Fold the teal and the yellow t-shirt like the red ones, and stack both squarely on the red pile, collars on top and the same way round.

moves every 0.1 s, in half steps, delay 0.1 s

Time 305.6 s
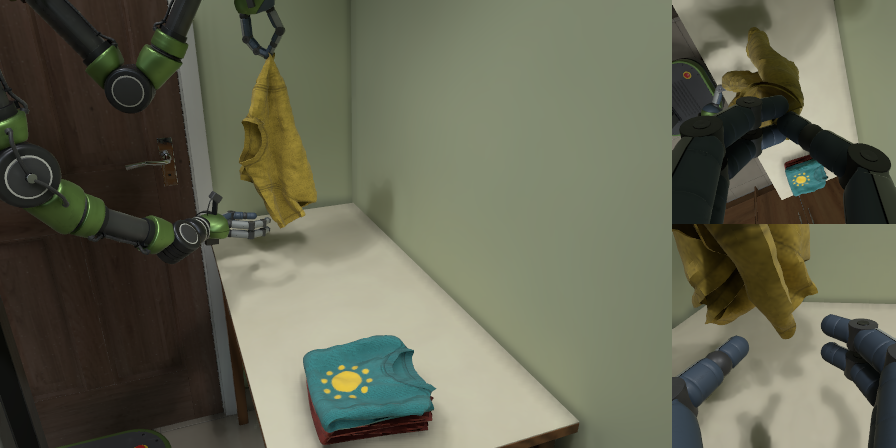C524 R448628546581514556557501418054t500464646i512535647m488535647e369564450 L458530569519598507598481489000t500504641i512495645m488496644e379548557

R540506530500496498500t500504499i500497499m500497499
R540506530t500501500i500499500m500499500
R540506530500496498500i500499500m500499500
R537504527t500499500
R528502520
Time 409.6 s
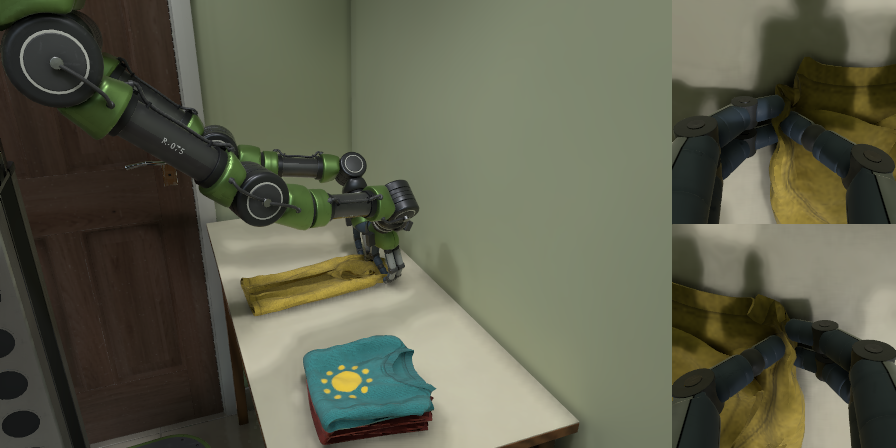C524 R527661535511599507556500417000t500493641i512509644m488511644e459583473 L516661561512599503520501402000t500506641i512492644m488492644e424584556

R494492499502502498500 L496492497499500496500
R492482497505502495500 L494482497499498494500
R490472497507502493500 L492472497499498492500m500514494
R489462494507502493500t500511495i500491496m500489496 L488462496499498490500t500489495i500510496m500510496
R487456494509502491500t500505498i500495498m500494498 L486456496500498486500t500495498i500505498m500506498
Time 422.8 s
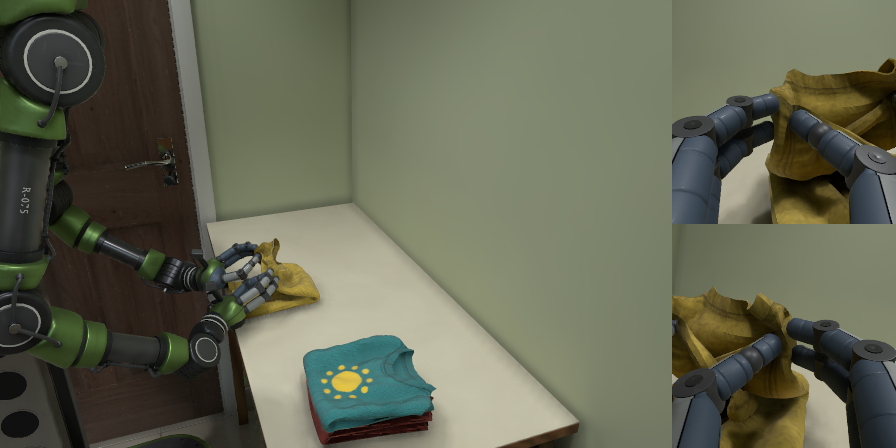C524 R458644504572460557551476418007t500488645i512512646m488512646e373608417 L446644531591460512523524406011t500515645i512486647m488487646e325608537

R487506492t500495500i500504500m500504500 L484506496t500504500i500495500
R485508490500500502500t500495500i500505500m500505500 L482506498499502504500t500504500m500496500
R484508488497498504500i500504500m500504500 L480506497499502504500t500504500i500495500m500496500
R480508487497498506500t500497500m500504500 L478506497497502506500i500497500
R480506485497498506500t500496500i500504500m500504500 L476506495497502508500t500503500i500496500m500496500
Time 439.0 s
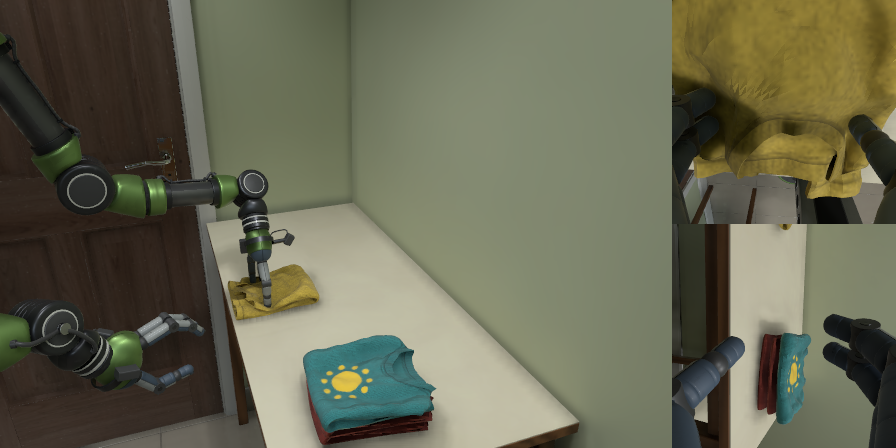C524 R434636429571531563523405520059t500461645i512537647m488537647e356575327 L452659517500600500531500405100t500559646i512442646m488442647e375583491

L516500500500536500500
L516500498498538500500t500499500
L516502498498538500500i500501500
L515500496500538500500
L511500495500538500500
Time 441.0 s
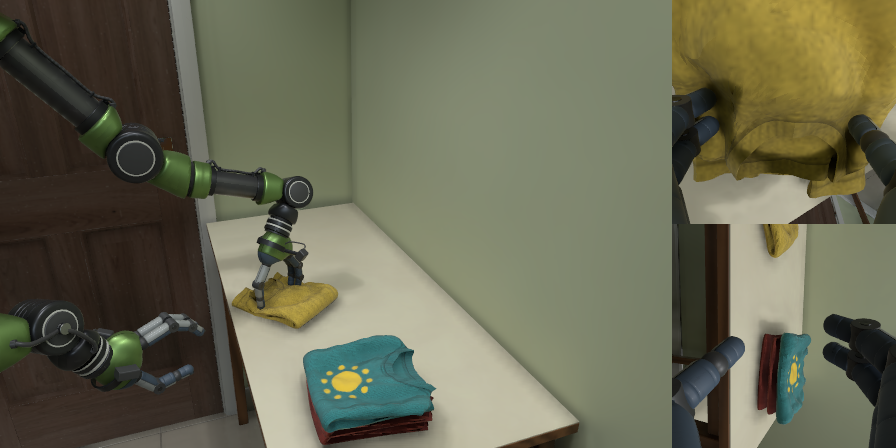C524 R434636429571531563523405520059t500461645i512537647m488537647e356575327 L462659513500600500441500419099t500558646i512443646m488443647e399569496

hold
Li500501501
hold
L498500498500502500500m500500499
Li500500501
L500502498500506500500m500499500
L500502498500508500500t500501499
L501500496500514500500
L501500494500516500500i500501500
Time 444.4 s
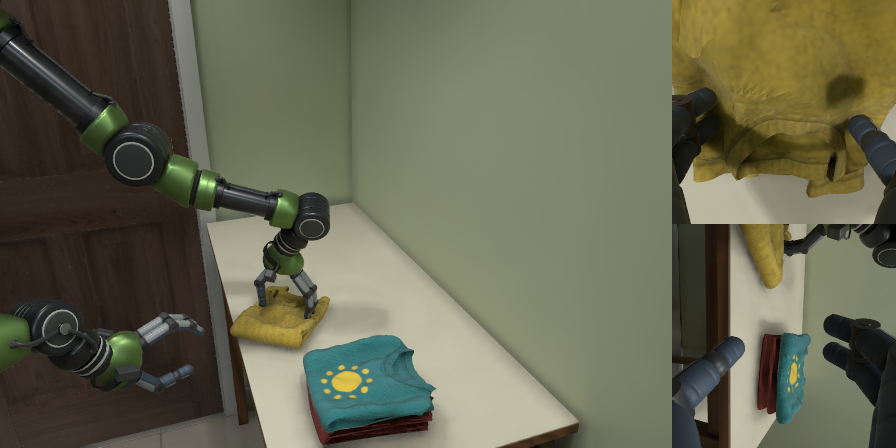C524 R434636429571531563523405520059t500461645i512537647m488537647e356575327 L468659497499600500408500538099t500558645i512443646m488443647e406567481

L498502473502538500500
L498500471500538498500m500499500
L498500471500540498500
L498502469500540500500t500499500
L498502469500540500500
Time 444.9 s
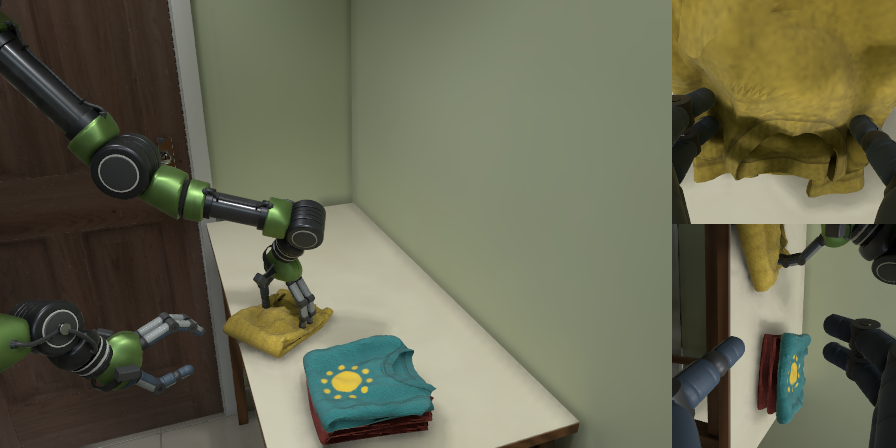C524 R434636429571531563523405520059t500461645i512537647m488537647e356575327 L468659492500600500422500563100t500559645i512442646m488443647e402571477

L498502467500538500500m500499499
L497502465500538500500
L495502463500538500500
L493500461500536498500i500501501
L492500458500534498500
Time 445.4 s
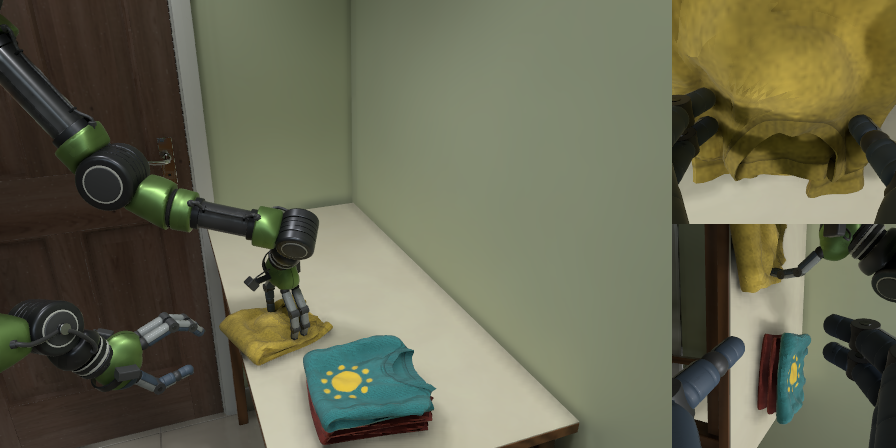C524 R434636429571531563523405520059t500461645i512537647m488537647e356575327 L468659485499600500444499583100t500559645i512442646m488442646e397574472

L492502458500532498500
L488502458500528500500
L485502460500524500500m500500501
L483502461500518500500i500499500
L483502465500514500500
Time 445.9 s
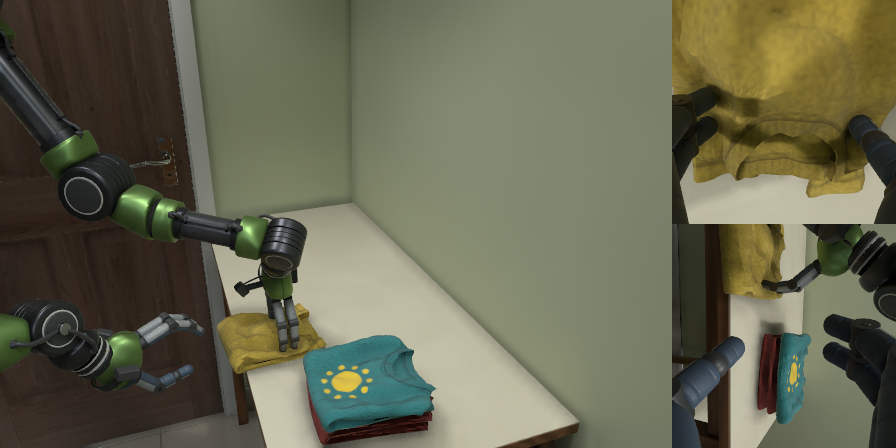C524 R434636429571531563523405520059t500461645i512537647m488537647e356575327 L466659476499600501464499593099t500559645i512443647m488442646e391578469

L484502472500510500500
L486502482500508500500
L491502491t500499501
Li500499499
L498502498
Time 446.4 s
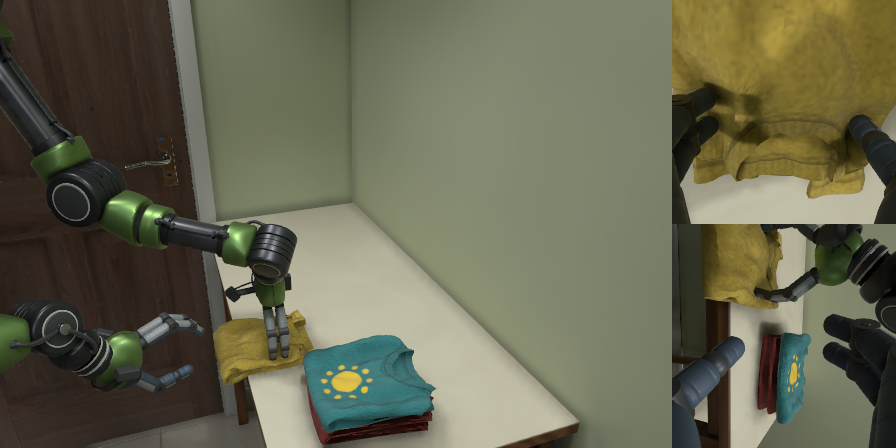C524 R434636429571531563523405520059t500461645i512537647m488537647e356575327 L463659471499600501472499596099t500559646i512443647m488442647e387579467

Lt500501500
Lt500497500i500502500m500502500
Lt500493500i500505501m500505500
Lt500492500i500506501m500506500
L498498500
L498494500498498498500
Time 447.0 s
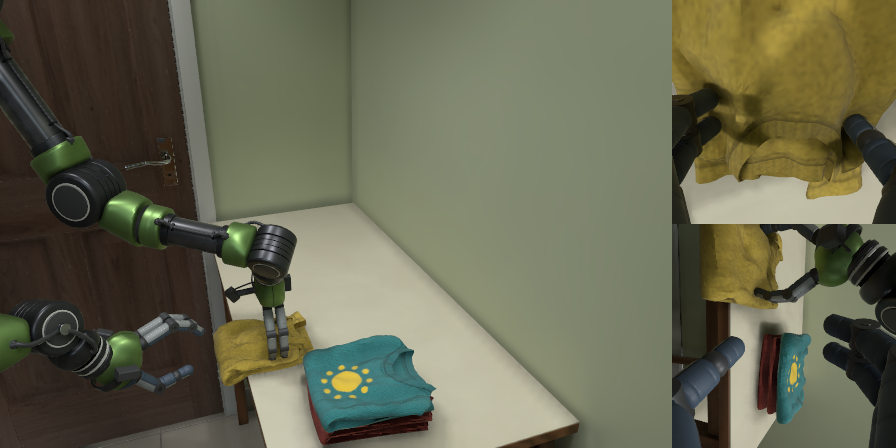C524 R434636429571531563523405520059t500461645i512537647m488537647e356575327 L463659470499600501472499596092t500554646i512445647m488445647e387579467

R498500502 L498488502i500504500m500503500
L496480501499498496500t500499500
R495502503 L496472501497496495500
R495504503 L496466499497496495500
R495506503 L496458501495494495500t500502500i500498500m500499500
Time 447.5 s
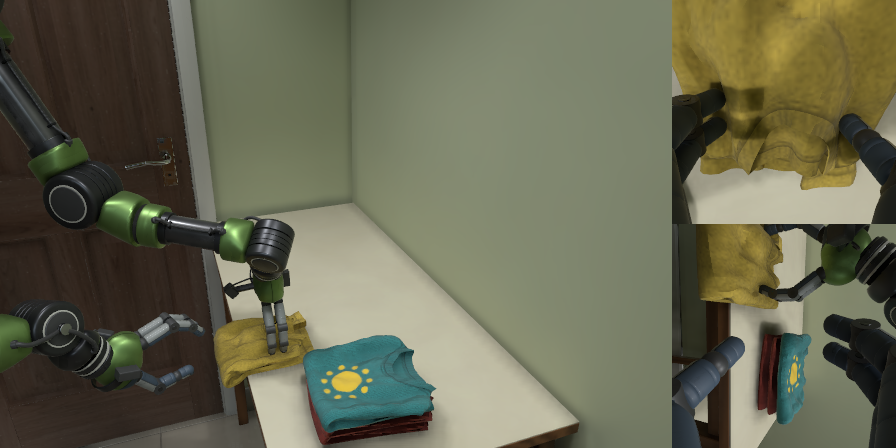C524 R434636429571531563523405520059t500461645i512537647m488537647e357575327 L463656470501600499471501596085t500551646i512449647m488449647e385580467

R497508506 L496456501495494493500t500506500i500495500m500495500
R497510506500498498500 L494456501493494493500t500507500i500493500m500494500
R495510507i500501500m500501500 L492458503491490491500t500504500i500496500m500496500
R495512507 L485462504488486484500
R495514507 L475468505483480477500t500501500
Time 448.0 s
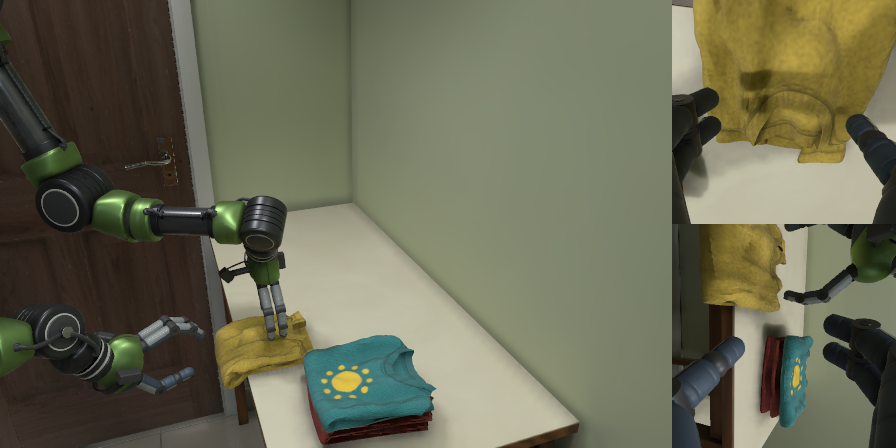C524 R434638430571530563523405520059t500461645i512537647m488537647e358576327 L463647470506600495466507594096t500557646i512444647m488444647e380583469

R495516507 L467470506479476475500t500496500i500503500m500504500
R495518507500498498500t500499500i500501500m500501500 L459472504477476475500t500497500m500503500
R495518507 L453474506478476473500t500495500i500504500m500505500
R495520507 L447478505478476473500t500487500i500510500m500510500
R495520509 L445480507478474473500t500498500i500502500m500502500
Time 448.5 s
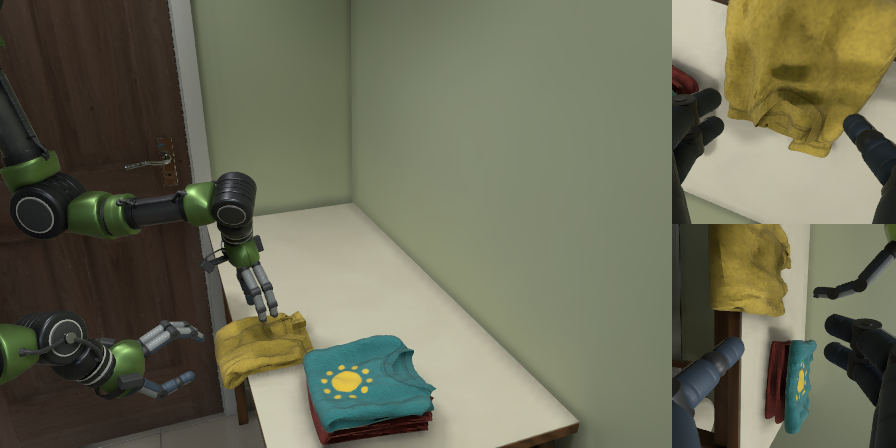C524 R433642432571529564521404520061t500461645i512538647m488538647e360577328 L456640471526595483454527585090t500554646i512447647m488447647e364587472

R495520509 L443484506477474475500t500493500i500507500m500507500
R495520509502498498500 L445488505477476475500t500504500i500498500m500497500
R495520509t500499500i500501500m500501500 L447494503477476475500t500502500i500499500m500499500
R494520511 L449498501478476473500
R494518511t500499500 L449502501479476473500i500500499m500501500
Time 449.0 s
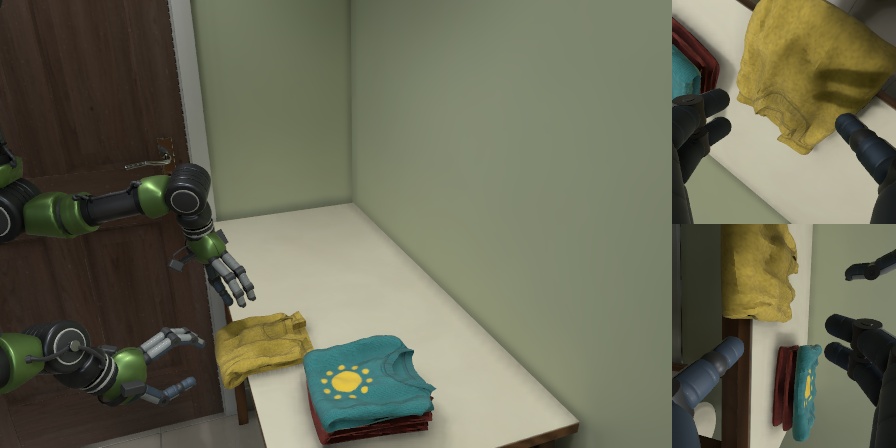C524 R432647434570528565521404519061t500460645i512539647m488538647e363578330 L445637472548584475447550569081t500549646i512451647m488451647e342589474

R494518513i500501500m500501500 L448506499479476473500t500495500i500504500m500504500
R494518513t500499500 L448510499479476475500t500498499i500503500m500502500
R494518515500498498500m500501500 L448514497477476475500t500496499i500504500m500504500
R494518515t500499500i500501500m500501500 L448516497477476475500t500490499i500509500m500509500
R494518517 L450518497478476473500t500497500i500502500m500503500
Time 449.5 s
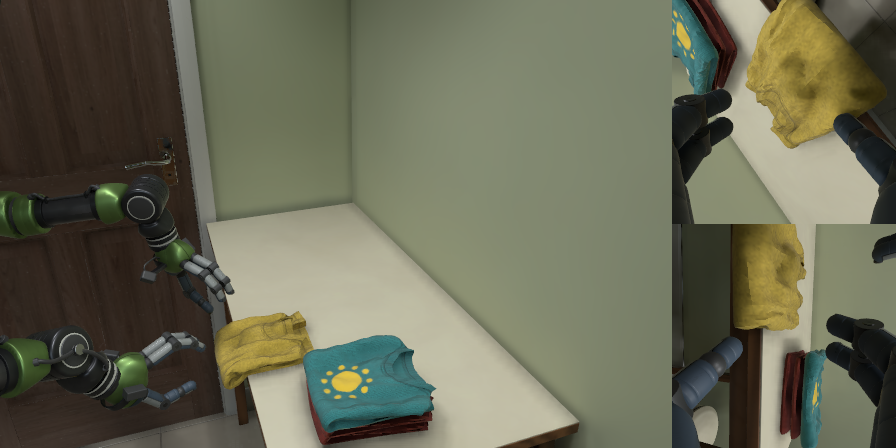C524 R431651436570528565520404519063t500459645i512539647m488539647e366580332 L435638472568569473448570549076t500547645i512454647m488454647e320586472

R494516515t500499500i500501500m500501500 L454520498479476473500i500501500
R496516516502500500500i500501500m500501500 L458522498479476473500t500504500i500498500
R496516516 L464524497479476475500t500502500i500499500
R496514516 L470526498479478477500
R496514516500498500500t500499500i500501500m500501500 L476528499481480479500t500499500
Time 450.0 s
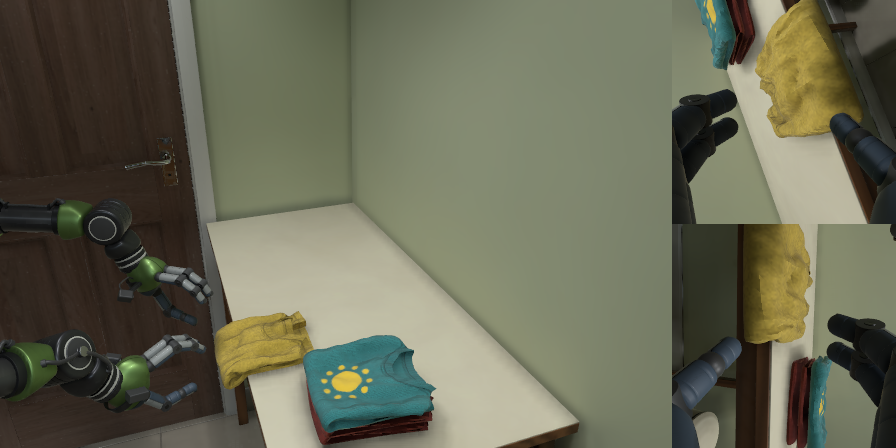C524 R430654440570527566519404518065t500458645i512540647m488540647e369582335 L426642471584549477457586528070t500544645i512457647m488457647e303579469

R496512514 L480534499484482482500
R498512514 L482540500486484484500
R496510512 L486544500488486484500
R496510512500500498500i500501500m500501500 L488546500490488486500i500501500m500501500
R497508510 L492544499491490489500
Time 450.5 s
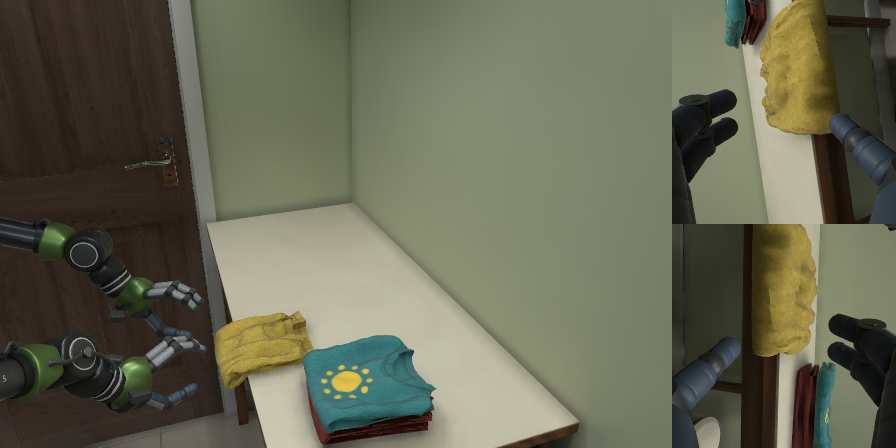C524 R430657443570527567519404518066t500458645i512541647m488541647e372583338 L422649471593534484467594511069t500543645i512457647m488457647e299576468

R499506510 L494538499493492491500
R499504508 L496532499493492493500
L498526500495494493500
R500502502 L498518500497496495500
R500502502 L500512500498498498500
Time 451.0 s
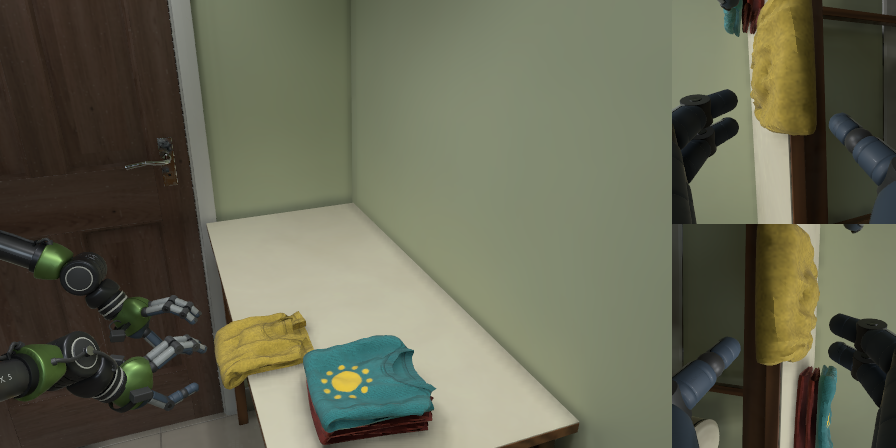C524 R429658445570526567518403518067t500458645i512541647m488541646e373584339 L420657471596527489474596504069t500543645i512458647m488458647e300577469

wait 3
L498500500
hold
Rt500498500i500501500m500501500 L500500500i500499500m500499500
R502504500502500500500 L504504501500500498500
R508510501502500498500t500497500i500503500m500503500 L508508503t500503500i500497500m500497500
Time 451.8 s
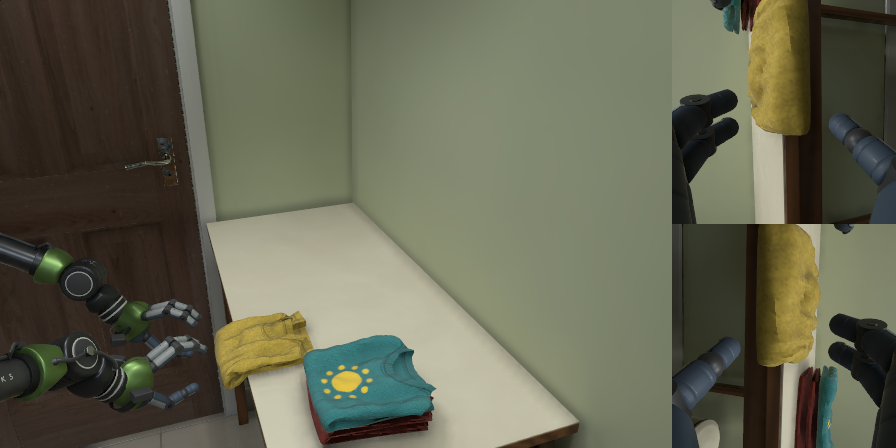C524 R429659445570526567518403518067t500457645i512542647m488542646e373584340 L420659471596526490475597503069t500543645i512458647m488458647e301578470

R516518504505500497500m500503500 L515516506499500496500i500498500
R523520507505500495500t500497500i500504500m500504500 L523520509499500494500t500503500i500497500m500497500
R529520510507500495500 L529518510499500492500
R531514510 L533514511499500494500
R533510511505500497500 L535508511499500494500
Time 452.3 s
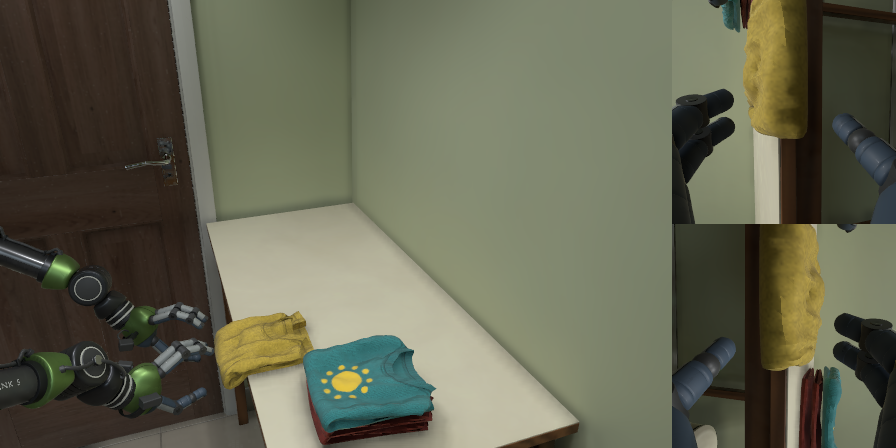C524 R433662446570522567516402515075t500454645i512545647m488545647e373585344 L424662472597522489478598502075t500546645i512455647m488455647e306580468

R535504511 L535506513
R537504509 L535504513
R539502511502500498500 L537502513500500498500
R539502511 L539500511
R537500513503500496500 L537500511501500496500
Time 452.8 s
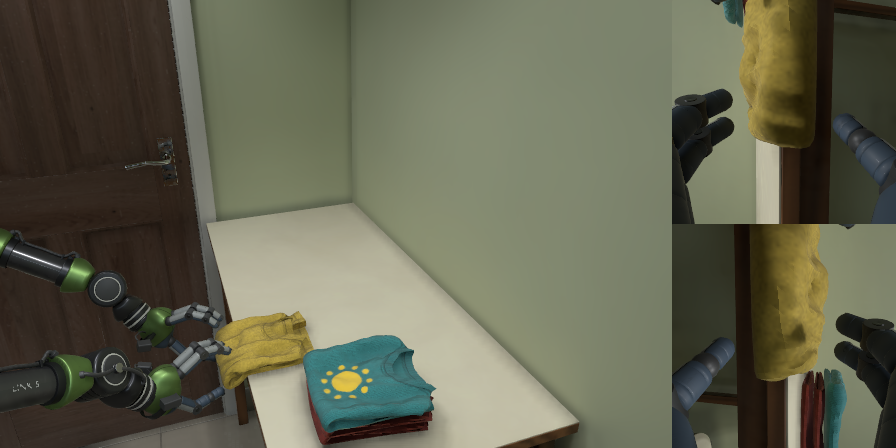C524 R441664449571519568514402513076t500453645i512546647m488546647e372587350 L432664475598519489481598502075t500547645i512454647m488454647e313583468

R529500510 L529500510
R519500507 L519500509
R510500503
L502500500
R500498500
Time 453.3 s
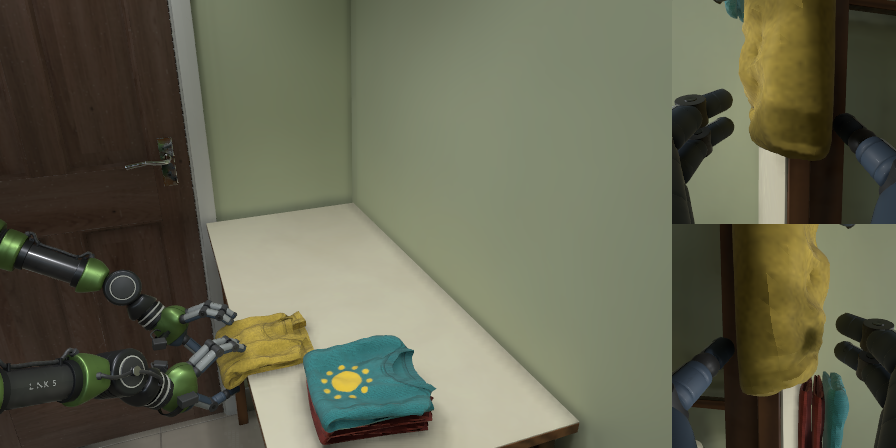C524 R447664451571517568513402512076t500453645i512546647m488546647e372587354 L438664477598517489483599502076t500547645i512454647m488454647e319585468

hold
hold
Rt500501500i500499500m500499500 Lt500499500
Rt500505500i500497500m500497500 Lt500495500i500503500m500503500
Rt500503500 Lt500498500
Rt500505500i500496500m500496500 Lt500495500i500504500m500504500
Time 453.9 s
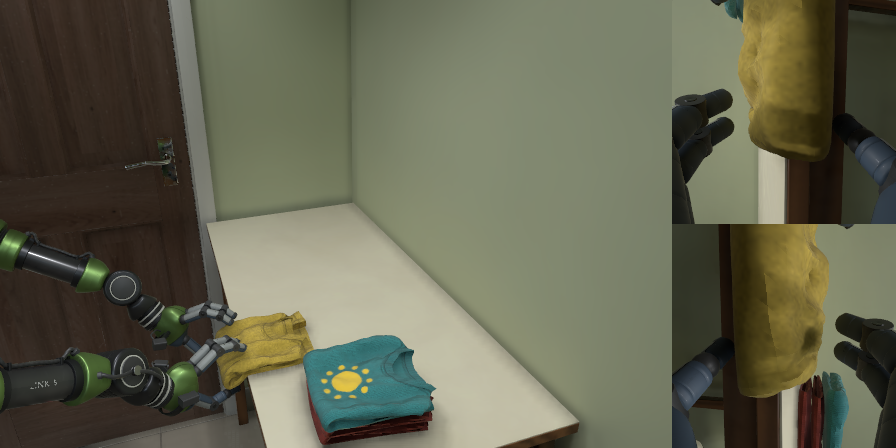C524 R447664451571517568513402512074t500454645i512545647m488545646e372587354 L438664477598517489483598502074t500545645i512455647m488455647e319585468

Rt500503500i500496500m500496500 Lt500498500i500504500m500503500
Rt500504500i500497500m500497500 Lt500496500i500502500
Rt500508500i500494500m500494500 Lt500492499i500505499m500506499
Rt500501500i500499500m500499500 Lt500499500i500501500m500501500
Rt500506500i500495500m500495500 L500498500t500494500i500506500m500505500
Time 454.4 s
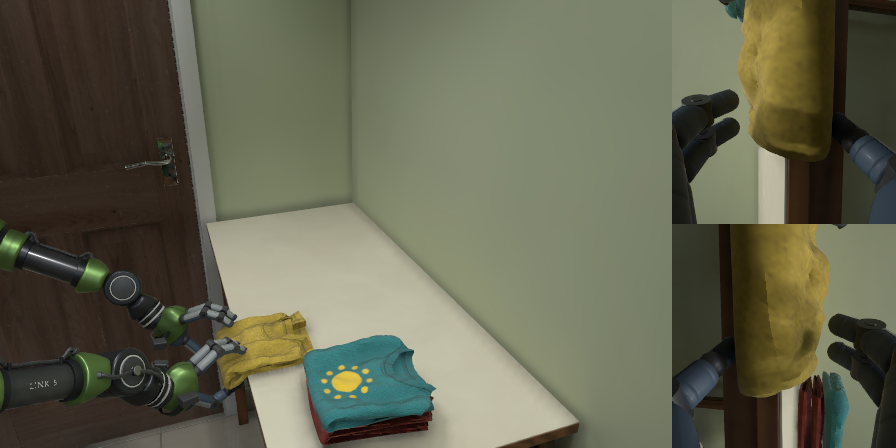C524 R447664451571517568513402512062t500461645i512540647m488540647e372587354 L438664477598517489483598502063t500539645i512460647m488460647e319585468

Rt500499500i500499500m500499500 Lt500501500i500502500m500502500
Rt500502500i500496500m500496500 Lt500498500i500504500m500505500
Rt500504500 Lt500497500m500502500
Rt500501500 Lt500492499i500505499m500505499
Rt500505500i500497500m500497500 Lt500498500i500502500m500502500
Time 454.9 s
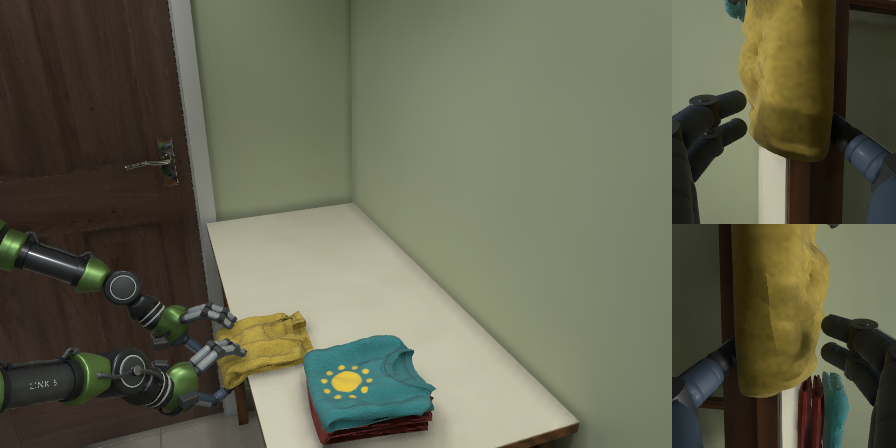C524 R447664451571517568513402512053t500466646i512535647m488535647e372587354 L438664477598517489483598502053t500535645i512465646m488465646e319585468

Rt500502500i500496500m500496500 Lt500499500i500503500m500503500
Rt500504500i500497500m500497500 Lt500498500m500502500
Ri500496500m500496500 Lt500497500i500503500m500503500
Rt500503500i500498500m500498500 Lt500498500i500501500m500501500
Rt500508498i500494499m500494499 Lt500494499i500505499m500505499
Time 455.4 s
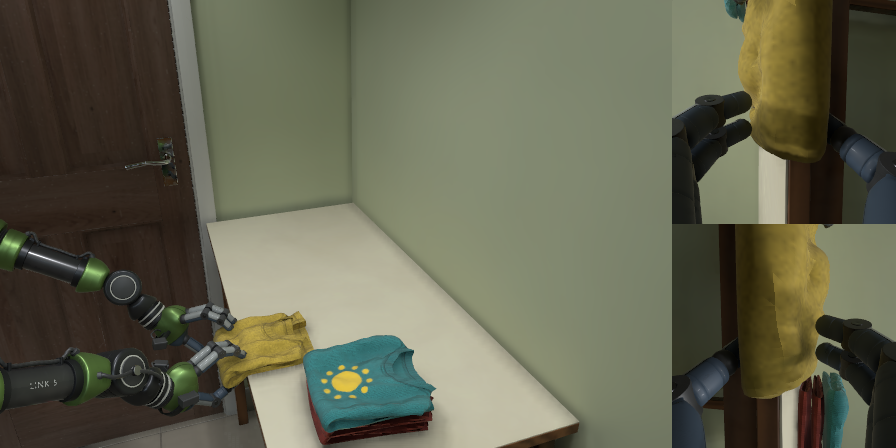C524 R447664451571517568513402512044t500470646i512531647m488531647e372587354 L438664477598517489483598502045t500530645i512469646m488469646e319585468

Rt500503500i500498500m500498500 Lt500499500i500501500m500501500
Rt500498500 Lt500494499i500505500m500505500
Rt500496501 Lt500490498i500508499m500508499
Rt500499500 Lt500489497i500509498m500509498
R500498500t500505499i500497499m500497499 Lt500490497i500509498m500509498
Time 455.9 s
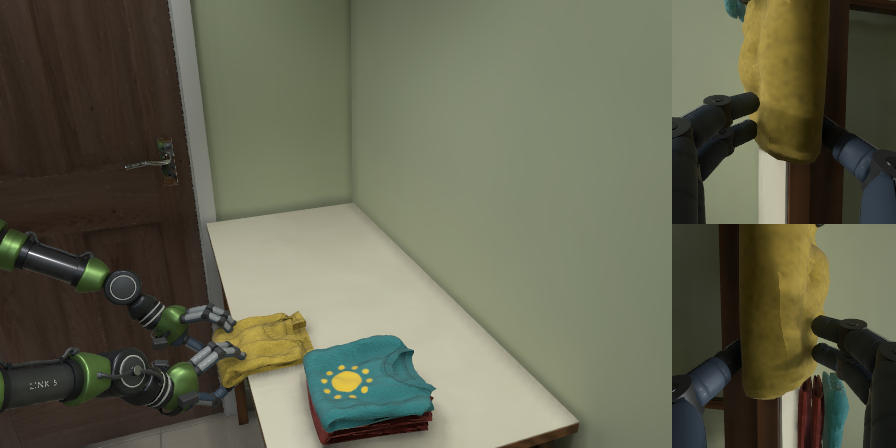C524 R447664451571517568513402512041t500471645i512529647m488529647e372587354 L438664477598517489483598502029t500521643i512476645m488475645e319585468

Rt500502500i500497500m500497500 Lt500495500i500505500m500505500
Rt500504499i500496499m500496499 Lt500500502i500502501m500502501
Rt500499500i500501500m500501500 Lt500502502i500499501m500500501
Rt500504500i500498500m500498500 Li500499501
Rt500508498i500494499m500494499 Lt500503501i500499501m500499501
Rt500512496i500491498m500491498 Lt500505502i500498501m500498501
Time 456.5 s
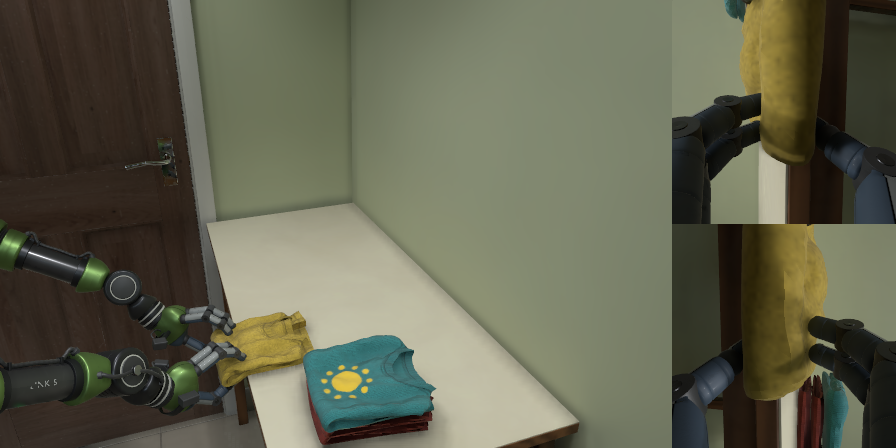C524 R447663451571517568513402512032t500476645i512525646m488525646e372587354 L438664477598517489483598502020t500517644i512480646m488480645e319585468

Rt500511497i500491498m500491498 Lt500506502i500497501m500497501
Rt500508498i500493499m500493499 Lt500501500i500499500m500499500
R498498500t500505499i500494499m500494499 L498498500t500496499i500503500m500503500
Rt500504500 Lt500492498i500506499m500506499
Rt500501501i500497500m500497500 Lt500489497i500508498m500508498
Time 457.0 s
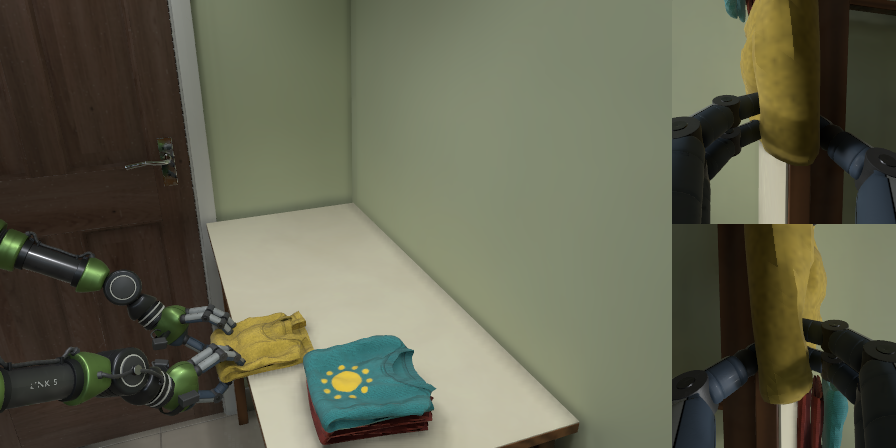C524 R447663451571517568513402512009t500489641i512515644m488515644e372587354 L438663477598517489483598502022t500519645i512480646m488480646e319585468

Rt500499502i500500501m500500501 Li500507498m500507498
Rt500503500i500496500m500496500 Lt500492497i500507498m500508498
Lt500495499
Rt500506497i500494498m500494498 Lt500495498i500506498m500506498
Rt500507498i500493498m500493498 Lt500494498m500506498
L500498500i500506498
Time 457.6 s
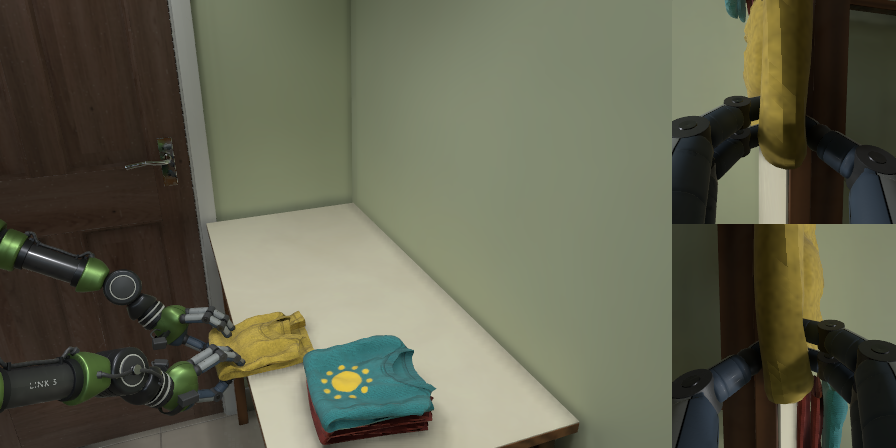C524 R447663451571517568513402512005t500491642i512513645m488513645e372587354 L438663477598517489483598502005t500509642i512487645m488487645e318585468

hold
Rt500507498i500493498m500493498 Lm500506498
hold
Rt500507497i500492497
Ri500491497m500492497
Lt500494498
Rt500507497
hold
Li500506498m500507498
hold
Li500507498
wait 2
Lt500493498
hold
Lm500507498
Lt500493497i500508498m500508498
Lm500508497
hold
R500496498 L498498498t500492497i500508497m500509497
R500494498 L498494498
R500490498 L500490500
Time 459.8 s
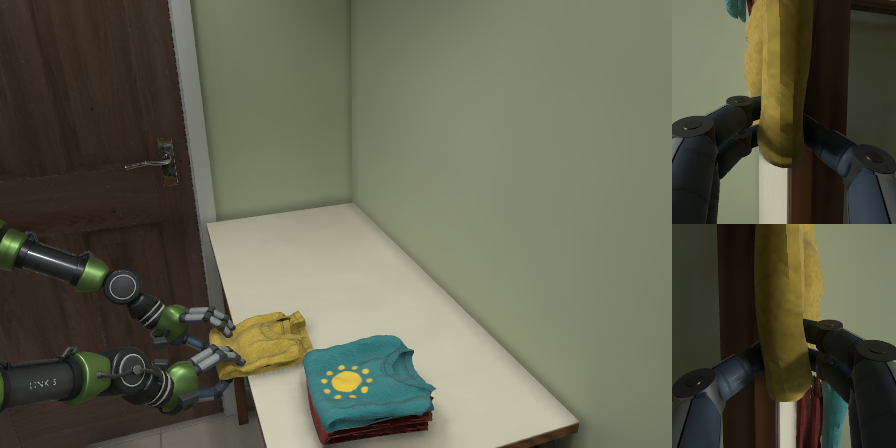C524 R447663451571517568513402512004t500491643i512513646m488513646e372587354 L438663477598517489483598502005t500509643i512488646m488487646e318585468

R498486500 L500486500
R498480500 L500480500
R498474500 L498474500
R500468500 L500466500
R500462500 L500462500
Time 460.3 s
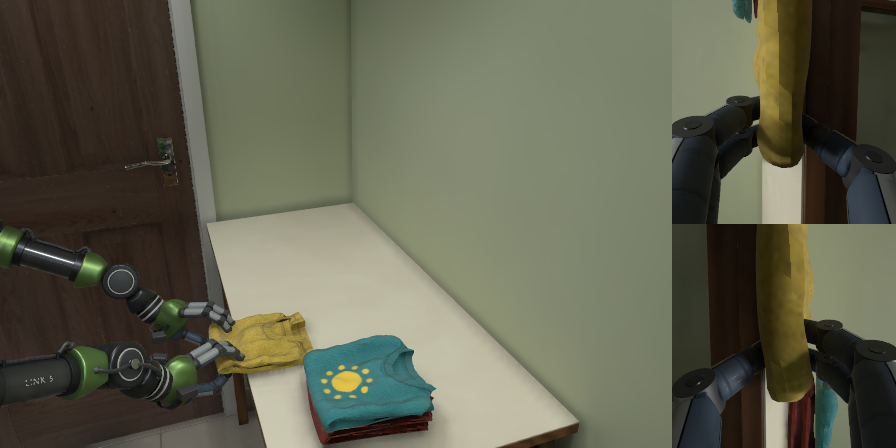C524 R447659451571518568513402512004t500491643i512513646m488512646e371587353 L438659477598517489483598502005t500509643i512488646m488488646e316584468

R502456500 L502458498
R502452500 L502452498498502498500
R504448501502502498500 L506446501
R508444501 L508442503
R512438502503500496500 L512438504501500496500
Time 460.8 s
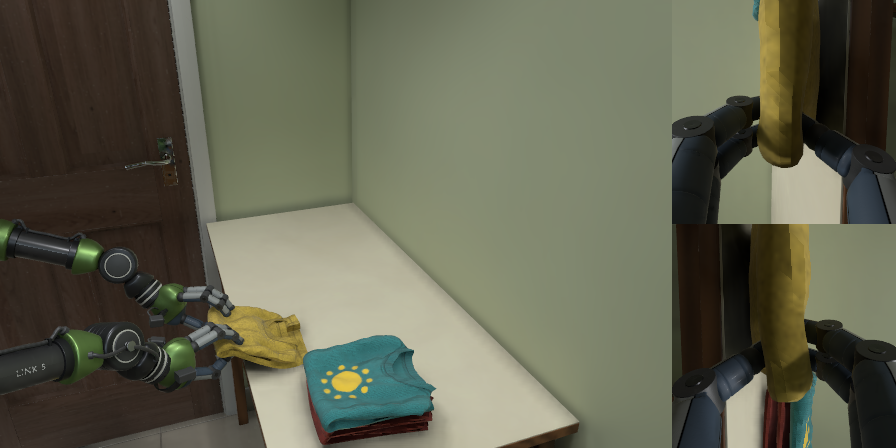C524 R447649451571517568513401512004t500491643i512513646m488512646e369586349 L439649477598517488483599501005t500509643i512488646m488488646e313583467

R518436504503500496500 L516436504
R520436505503500496500 L520434505501500496500
R522436505 L522436505499500496500
R524436505502500498500 L524436505499500496500i500509497
R524436505503500496500 L525436506
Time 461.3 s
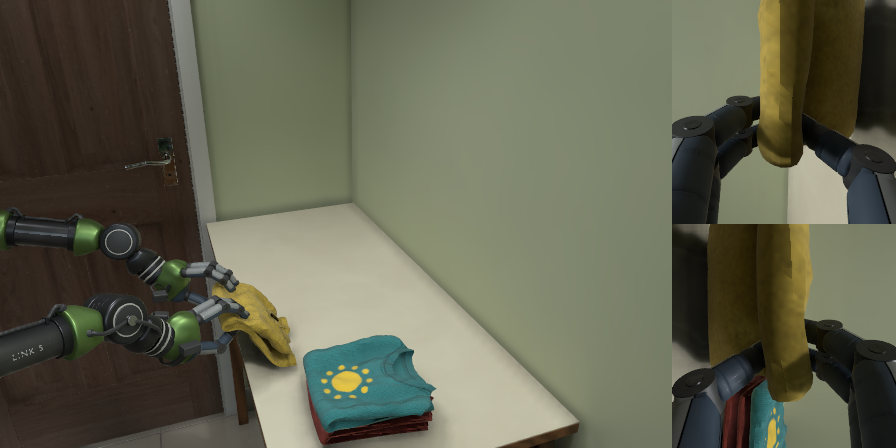C524 R451636452572515568511401510004t500491643i512513646m488512646e367585348 L442635478598514489486599501005t500509643i512488646m488488646e311582466

R525436506 L525436506501500496500
R525436506503500496500 L527436506
R530436504 L530436504501500496500
R532438504502500498500 L532436504
R532440504502500498500 L532438504499500496500
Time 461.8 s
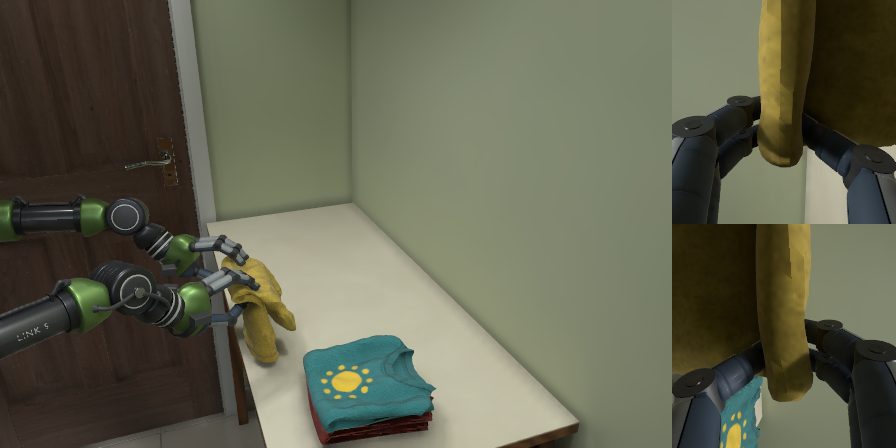C524 R457622453572513568509401509004t500491643i512513646m488512646e366586349 L449621479599512489488599501005t500509643i512488646m488488646e312583466

R531442506503500496500 L533442507
R534446505 L536446505
R534450501502502498500 L536450501500500498500
R538452491 L538452489500502498500
R539454481 L541454479
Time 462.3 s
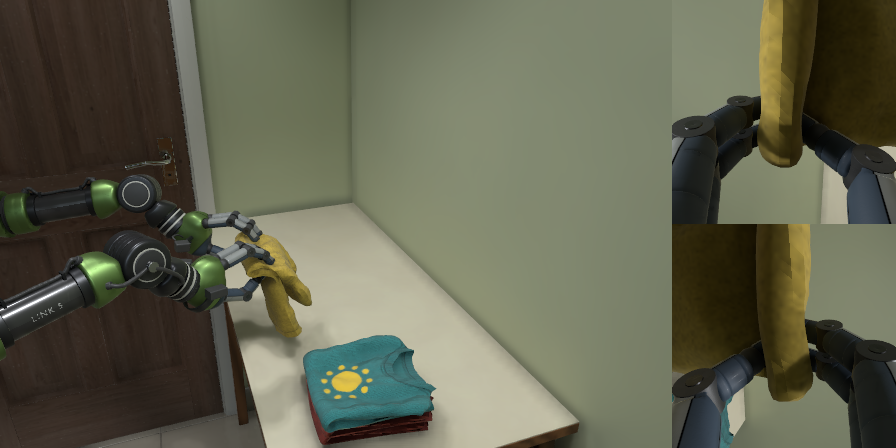C524 R465610454572511568508401507004t500491643i512513646m488512646e367587354 L456610480599511489490599501005t500509643i512488646m488488646e318585468

R542454471500502500500 L545456468
R545458464500504500500 L548460462500502500500
R548464458 L550466458
R548470456 L550472458500504500500
R548478458500502498500 L552480461
